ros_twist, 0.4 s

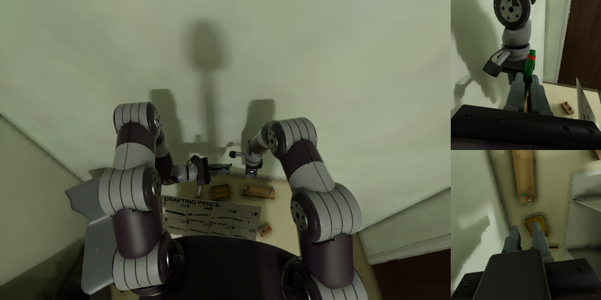R 492 -43 231, 10 4 -99, -99 -6 -10, 22. L 413 59 363, 36 -91 -21, -92 -30 -27, 12. Base. Camera 19 11 975, 63 8 -78, 13 -99 0

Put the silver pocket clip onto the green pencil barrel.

right_twist: {linear: {x: 0.008, y: -0.011, z: -0.229}, angular: {x: -0.09, y: 0.23, z: -0.15}}
right_gripper: {position: 0.022}
left_twist: {linear: {x: 0.000, y: 0.000, z: 0.000}, angular: {x: 0.00, y: 0.00, z: -0.02}}
left_gripper: {position: 0.000}
cmd_vel: {linear: {x: 0.000, y: 0.000}, angular: {z: 0.000}}
